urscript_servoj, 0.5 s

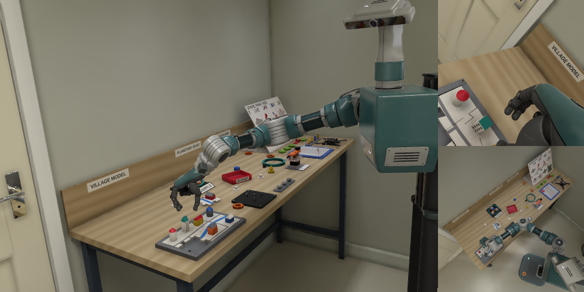R joints 70 21 -77 82 35 -77 66, 665 -9 91, 3 -2 -100, 100 -9 3, 39, tips 15 20 124, 24 74 126, 6 73 125, -10 40 66, -22 39 59. Torso joints 698. Base. Camera 368 1094 582, 15 -96 -25, -99 -14 -7
servoj([1.2267, 0.3748, -1.3374, 1.4397, 0.6175, -1.3466, 1.1519])
rq_move(153)
set_thumb([0.015, 0.020, 0.124])
set_index([0.024, 0.074, 0.126])
set_middle([0.006, 0.073, 0.125])
set_ring([-0.010, 0.040, 0.066])
set_little([-0.022, 0.039, 0.059])
set_torso([0.698])
set_base([0.000, 0.000, 0.0000])

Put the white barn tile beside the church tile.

servoj([1.2143, 0.7858, -1.2996, 1.5034, 1.1640, -0.9277, 0.2281])
rq_move(152)
set_middle([0.006, 0.074, 0.125])
set_torso([0.697])
set_base([0.000, 0.000, -0.0006])
